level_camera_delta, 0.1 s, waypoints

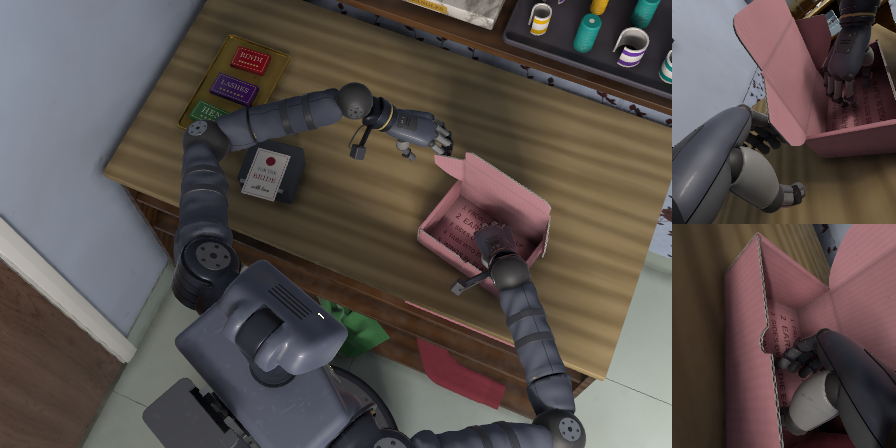R 259 1731 644, 19 98 8, -29 -3 96, 45, tips 15 19 124, 21 77 125, 4 80 125, -12 81 121, -28 83 110. L 125 1613 824, 28 96 -5, -94 28 19, 52, tips 15 -13 124, 21 -80 126, 4 -80 125, -13 -80 122, -28 -82 109. Base. Camera 1749, -4 92 38, 100 4 0

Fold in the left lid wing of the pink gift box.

R505524493498500501522t503481501i501505501m500499500r500500500l501500500 L499505481499494498501t500500500i500499500m500500500r500501500l500501500 B500500499
